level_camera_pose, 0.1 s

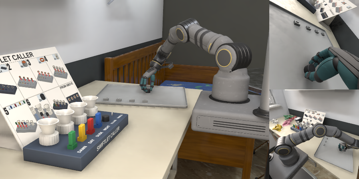R 75 372 1499, 0 100 0, -85 0 -53, 21, tips 13 22 105, 20 55 106, 6 56 106. Base. Camera 395, 0 24 97, 100 -1 0
R519593625500600500415500447021t500500500i500500500m500500500 B500500500

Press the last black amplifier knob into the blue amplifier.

R518590623500600500415500447004t502523492i498489496m499490495
